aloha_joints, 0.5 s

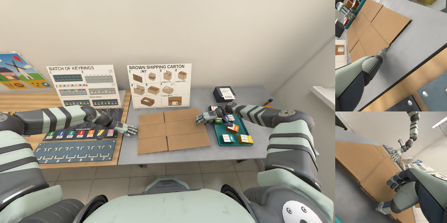R joints 90 48 38 68 -14 -63 -115, 481 -250 29, -2 38 -92, -4 92 38, 46, tips 12 5 105, 18 64 106, 3 64 105, -10 65 102. L joints 107 47 38 98 30 -19 -121, 444 253 14, -4 23 -97, -12 96 24, 21, tips 46 -87 62, 22 -117 86, 4 -125 89, -15 -121 82. Torso joints 724. Base. Head -4 54. Camera 127 -7 668, 59 -4 -81, -7 -100 0
[1.861, 0.827, 0.669, 1.713, 0.520, -0.334, -2.105, 0.26, 0.046, -0.087, 0.062, 0.022, -0.117, 0.086, 0.004, -0.125, 0.089, -0.015, -0.121, 0.082, 1.566, 0.840, 0.664, 1.193, -0.251, -1.101, -2.008, 0.57, 0.012, 0.005, 0.105, 0.018, 0.064, 0.106, 0.003, 0.064, 0.105, -0.010, 0.065, 0.102, 0.724, 0.000, 0.000, 0.000, -0.069, 0.935]

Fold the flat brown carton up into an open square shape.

[1.857, 0.811, 0.668, 1.711, 0.527, -0.325, -2.097, 0.32, 0.046, -0.087, 0.062, 0.022, -0.121, 0.082, 0.003, -0.131, 0.082, -0.015, -0.121, 0.082, 1.670, 0.869, 0.640, 1.294, -0.234, -1.088, -1.979, 0.40, 0.014, 0.030, 0.102, 0.018, 0.064, 0.106, 0.003, 0.064, 0.105, -0.010, 0.064, 0.102, 0.724, 0.000, 0.000, 0.000, -0.069, 0.934]
